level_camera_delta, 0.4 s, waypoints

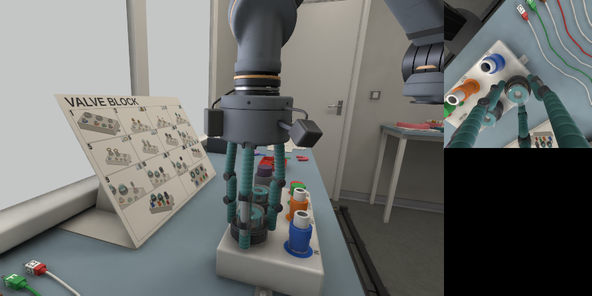R 50 194 314, 1 100 0, -28 0 -96, 60. Camera 269, 1 22 97, 100 -3 0

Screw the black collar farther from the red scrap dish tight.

R500500500500490501488
